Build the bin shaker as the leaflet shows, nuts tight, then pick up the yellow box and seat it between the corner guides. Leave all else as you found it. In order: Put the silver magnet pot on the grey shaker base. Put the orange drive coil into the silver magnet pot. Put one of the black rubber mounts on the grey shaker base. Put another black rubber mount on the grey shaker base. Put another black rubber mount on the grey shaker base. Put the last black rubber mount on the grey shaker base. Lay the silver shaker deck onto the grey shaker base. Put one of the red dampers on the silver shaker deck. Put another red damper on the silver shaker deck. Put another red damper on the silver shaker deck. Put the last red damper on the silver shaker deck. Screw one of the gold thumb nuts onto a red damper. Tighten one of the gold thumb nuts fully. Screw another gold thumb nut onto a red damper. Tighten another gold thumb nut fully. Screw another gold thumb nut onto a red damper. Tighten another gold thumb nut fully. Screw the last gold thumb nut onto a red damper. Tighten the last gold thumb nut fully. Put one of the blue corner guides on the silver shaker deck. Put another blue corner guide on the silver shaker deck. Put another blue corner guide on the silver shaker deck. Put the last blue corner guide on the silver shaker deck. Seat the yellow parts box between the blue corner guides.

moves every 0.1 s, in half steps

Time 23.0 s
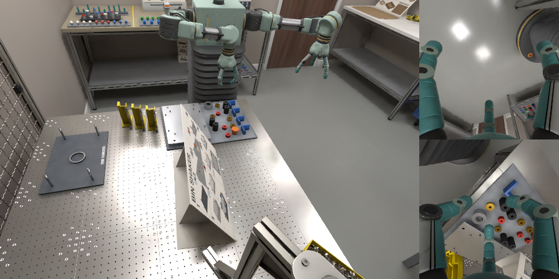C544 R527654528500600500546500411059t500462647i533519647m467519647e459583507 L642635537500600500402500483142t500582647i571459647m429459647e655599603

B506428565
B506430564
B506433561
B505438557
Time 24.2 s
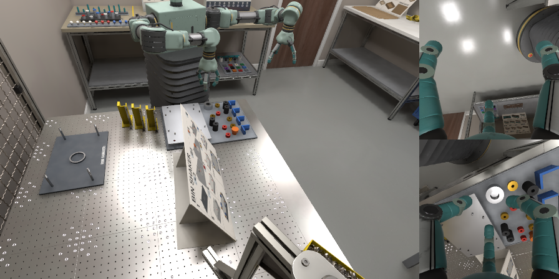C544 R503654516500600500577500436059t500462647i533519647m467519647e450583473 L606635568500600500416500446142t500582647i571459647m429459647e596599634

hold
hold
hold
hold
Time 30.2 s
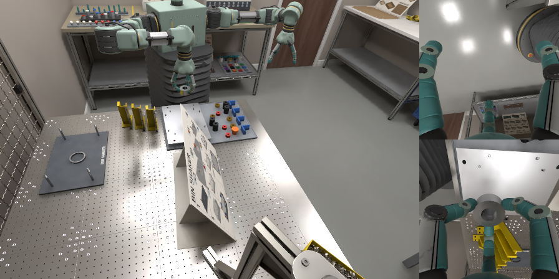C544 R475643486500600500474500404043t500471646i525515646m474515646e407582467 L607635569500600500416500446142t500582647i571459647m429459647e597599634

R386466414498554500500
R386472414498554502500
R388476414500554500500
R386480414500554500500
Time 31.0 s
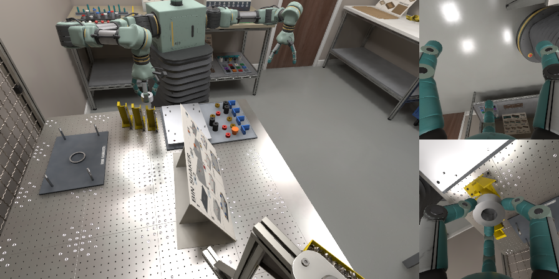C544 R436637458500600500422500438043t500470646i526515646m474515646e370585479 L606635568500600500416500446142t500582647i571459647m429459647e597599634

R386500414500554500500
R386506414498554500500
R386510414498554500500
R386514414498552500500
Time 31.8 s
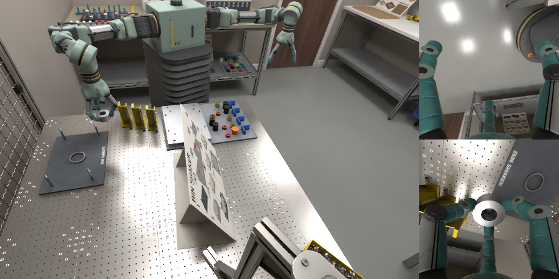C544 R398643429500600500400500495043t500471646i526514646m475515646e358591486 L606635568500600500416500446142t500582647i571459647m429459647e597599634

R395550421498550500500
R400562424498548500500
R409574430498546500500
R423590440498540500500
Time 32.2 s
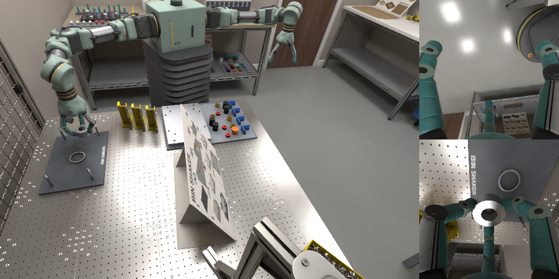C544 R381653416500600501403500523043t500471646i526514646m475515646e361594484 L606635568500600500416500446142t500582647i571459647m429459647e597599634

R438600453498534500500
R459592469498524500500
R479574484498514500500
R493544495
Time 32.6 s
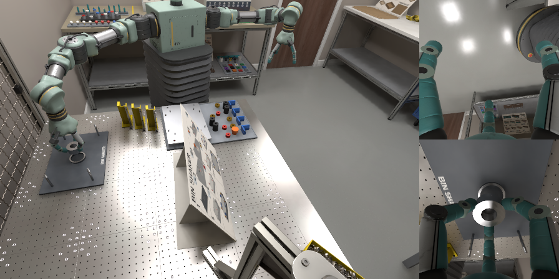C544 R372669410500600501408500539043t500470646i526514646m475515646e366601480 L606635568500600500416500446142t500582647i571459647m429459647e597599634

hold
hold
R503494504498500500500
hold
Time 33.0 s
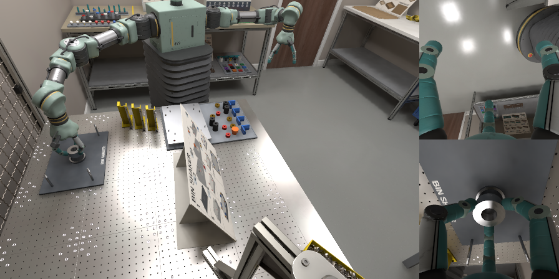C544 R372672410500600500408500539043t500470646i526514646m475515646e367602479 L606635568500600500416500446142t500582647i571459647m429459647e597599634

hold
hold
R499510504
R495524505498500498500
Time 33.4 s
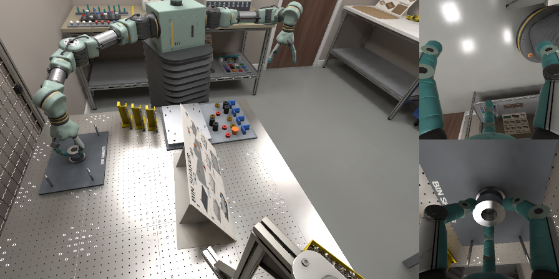C544 R372672409500600500408500539043t500470646i526514646m475515646e366602480 L606635568500600500416500446142t500582647i571459647m429459647e597599634

R495532505
R495528505
R499520504
R501516504
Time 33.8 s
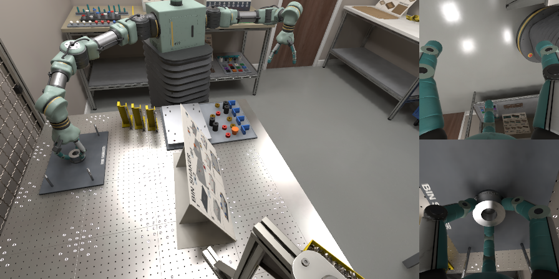C544 R371679410500600499408501539043t500471646i526514646m475515646e366605480 L606635568500600500416500446142t500582647i571459647m429459647e597599634

hold
R500502502
hold
hold
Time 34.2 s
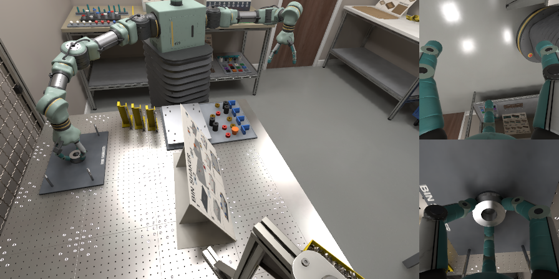C544 R371680410500600499408501539043t500471646i526514646m475515646e367606480 L606635568500600500416500446142t500582647i571459647m429459647e597599634

hold
R500498502500500500500t500511496i486492495m514492495
Rt500499500i499500500m501500500
Rt500499500i501501500m499501500
Rt500498500i502501500m498501500
Rt500497500i503501500m497501500
Rt500495500i504502500m496502500
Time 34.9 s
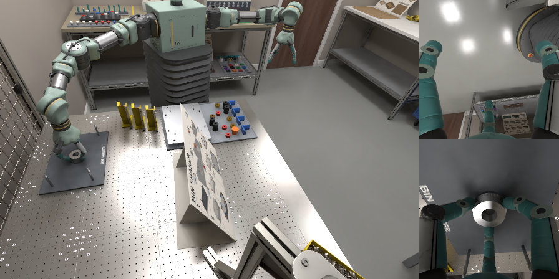C544 R371680410500600499408501539049t500467646i528516647m472517647e367606479 L606635568500600500416500446142t500582647i571459647m429459647e597599634

Rm496502500
hold
Ri501501500
hold
R499484504
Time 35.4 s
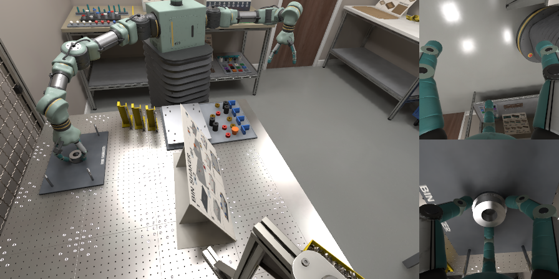C544 R371680410500600499408501539057t500463646i532518647m468519647e367606479 L606635568500600500416500446142t500582647i571459647m429459647e597599634

R499460504
R501430514
R503404534500502500500
R515390556500506500500t500505500i496497500m505497500
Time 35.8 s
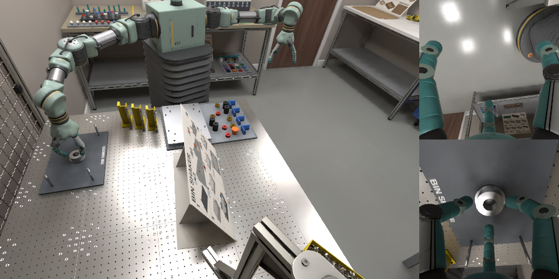C544 R372673411500600499408501539058t500463646i532518647m468519647e363602482 L606635568500600500416500446142t500582647i571459647m429459647e597599634

R533388573500508500500
R556398581502510500500t500505500i496497500
R577412581502510500500i496498499m504498499
R594428577502510500500t500509498i488494496m511493496
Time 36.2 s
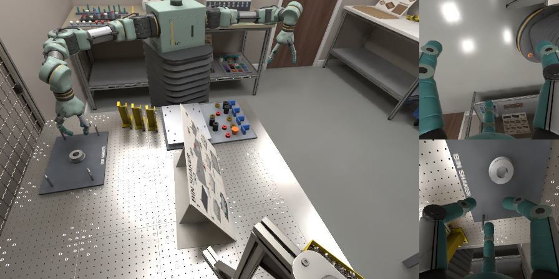C544 R377656422501600499410501543047t500469646i528515647m472516647e353597490 L606635569500600500416500446142t500582647i571459647m429459647e597599634

R608440575502510500500t500502499i496498499m504498499
R616450573502510500500t500499501i502501501m498501501
R622458570502510500500
R625464567502512500500t500498501
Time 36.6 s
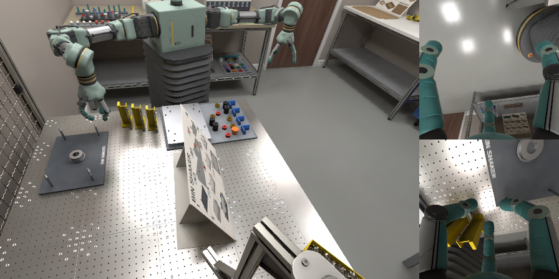C544 R398645435500600499413501549041t500471647i525514646m475514646e354595490 L606635568500600500416500446142t500582647i571459647m429459647e597599634

R626472563502512500500e546478465
R628478561502512500500e557476458
R629482556500510500500
R631486556502510500500
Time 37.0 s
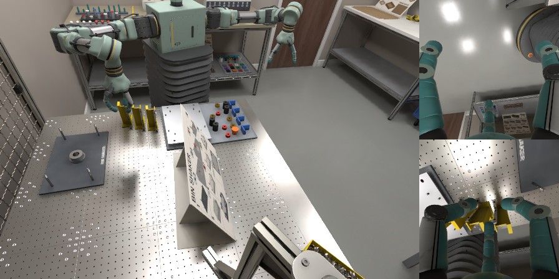C544 R420641444500600499416500555043t500470647i526515646m474515646e362592483 L606635568500600500416500446142t500582647i571459647m429459647e597599634

R633490554502510498500
R632496552502512498500
R634498549500512498500
R635502547500512498500
